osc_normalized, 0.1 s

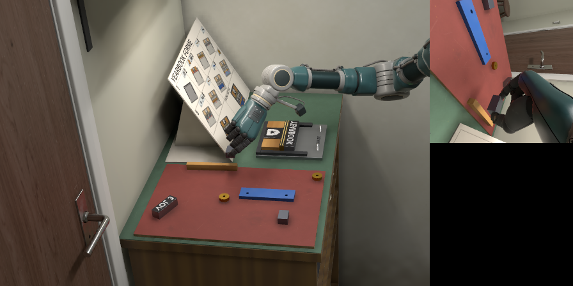R 610 -254 81, 64 -10 -76, 13 99 -1, 16, tips 15 25 124, 16 67 125, 7 45 63, -10 43 55, -22 42 51. Base. Camera 475 1349 1096, 9 -85 -52, -99 -6 -9

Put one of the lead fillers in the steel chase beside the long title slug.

[-0.153, -0.054, 0.002, 0.000, 0.000, 0.000, 0.98, 0.000, 0.000, 0.000, 0.000, 0.000, 0.000, 0.000, 0.000, 0.000, 0.000, 0.000, 0.000, 0.000, 0.000, 0.000, 0.000, 0.000, 0.000]
